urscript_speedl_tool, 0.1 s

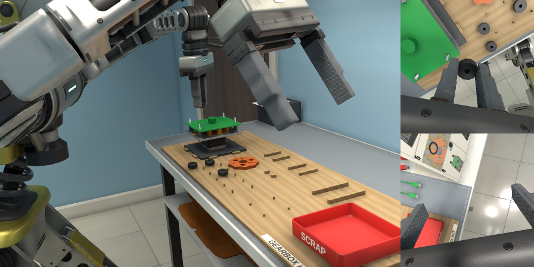R 108 89 403, 41 83 -38, -68 0 -73, 110. L -17 206 1045, 0 100 0, -42 0 -91, 23. Base. Camera 378, -2 27 96, 100 8 0

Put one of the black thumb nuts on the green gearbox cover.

speedl(in_tool([0.000, 0.000, 0.000, 0.00, 0.00, 0.00]), a=5) # right
rq_move(0) # right
speedl(in_tool([-0.075, -0.115, 0.000, -0.01, -0.04, -1.26]), a=5) # left
rq_move(223) # left
set_base([0.000, 0.000, 0.00])
